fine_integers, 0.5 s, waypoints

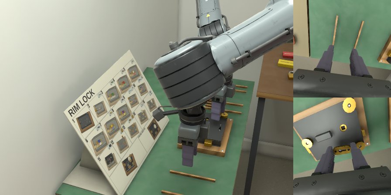R 252 -49 89, 0 0 -100, -16 -99 0, 40. L 283 251 130, 0 0 -100, 0 -100 0, 40. Base. Camera 124 1078 826, 27 -81 -52, -95 -31 -2
25151,-4852,8925,31296,-2536,16,4026,28307,25053,13039,-31406,-19,-30,3989,0,0,0

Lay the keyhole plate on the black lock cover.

23621,-2096,6726,31388,-24,27,137,28321,25031,13065,-31417,-21,-37,3989,-6,12,-1
